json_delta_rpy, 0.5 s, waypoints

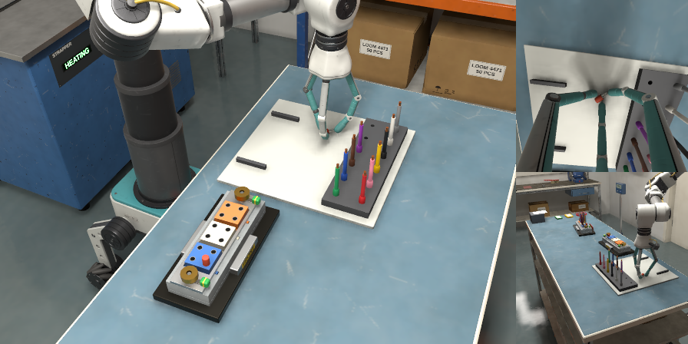R 534 -51 20, 1 0 -100, 93 -36 1, 24, tips 0 -17 199, 18 10 200, -15 9 199. Base. Camera 868 -935 754, -37 64 -67, 89 46 -5

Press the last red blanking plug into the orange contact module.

{"arm": {"position": {"x": -0.3, "y": -0.6, "z": 18.3}, "rotation": {"roll": 0.0, "pitch": 0.1, "yaw": 0.5}, "grip": 0.13, "thumb": {"thumb_x": 0.0, "thumb_y": -0.6, "thumb_z": 0.8}, "index": {"index_x": -3.4, "index_y": -1.7, "index_z": -0.2}, "middle": {"middle_x": -0.6, "middle_y": 0.3, "middle_z": 0.7}}, "base": {"forward": 0.0, "left": -0.2, "turn_left": 0.0}}
